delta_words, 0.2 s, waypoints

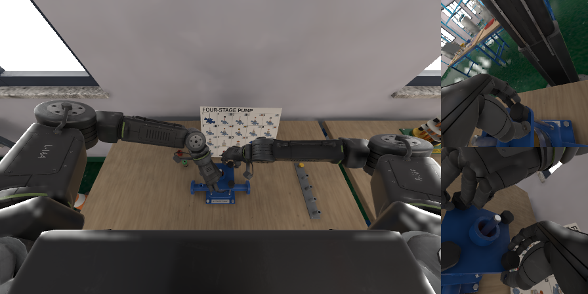R 43 565 275, 0 100 0, -85 0 53, 33, tips 10 17 104, 21 61 105, 4 63 105, -8 35 48, -19 35 44. L -44 565 192, 0 100 0, -55 0 84, 32, tips 15 -18 104, 20 -62 105, 5 -62 106, -8 -35 47, -19 -35 44. Base. Head 0 57. Camera 1590, 0 84 54, 100 0 0

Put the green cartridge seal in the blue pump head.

R right 0 open 2t501498500i499501500m501500500r500499504l501498505 L right 0 open 4t498502500i500499501m501500500r500501504l501501505 B500500500
